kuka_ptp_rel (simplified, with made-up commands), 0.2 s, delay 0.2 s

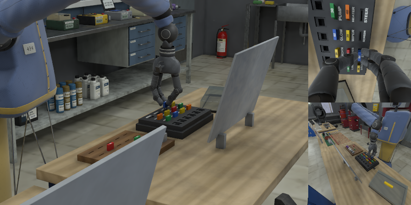R joints 117 17 -115 108 -66 20 15, 690 26 86, -2 0 -100, -97 26 2, 5, tips 0 -15 176, 15 13 178, -15 13 178. Torso joints 598. Base. Camera 1141 -1852 624, -25 93 -27, 97 26 1

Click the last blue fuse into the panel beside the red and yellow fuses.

PTP_REL {A1 -0.20, A2 -0.01, A3 -0.06, A4 0.03, A5 0.07, A6 -0.24, A7 0.04}
GRIP(0.0)
